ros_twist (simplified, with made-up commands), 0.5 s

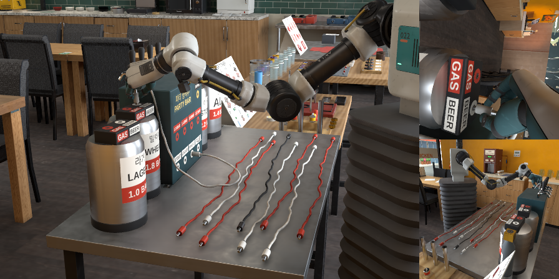R 602 -512 292, -6 -73 -68, 100 -7 -1, 3, tips 14 35 124, 16 59 125, 6 45 63, -10 43 56, -22 42 51. Base. Camera 1061 945 630, -41 -86 -30, -90 43 0

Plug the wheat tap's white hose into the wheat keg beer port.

twist: {linear: {x: 0.001, y: 0.000, z: 0.000}, angular: {x: 0.00, y: 0.00, z: 0.00}}
gripper: {position: 0.007}
thumb: {thumb_x: -0.007, thumb_y: -0.042, thumb_z: 0.013}
index: {index_x: -0.006, index_y: 0.043, index_z: 0.015}
middle: {middle_x: 0.000, middle_y: 0.000, middle_z: 0.000}
ring: {ring_x: 0.000, ring_y: 0.000, ring_z: 0.000}
little: {little_x: 0.000, little_y: 0.000, little_z: 0.000}
cmd_vel: {linear: {x: 0.000, y: 0.000}, angular: {z: 0.000}}
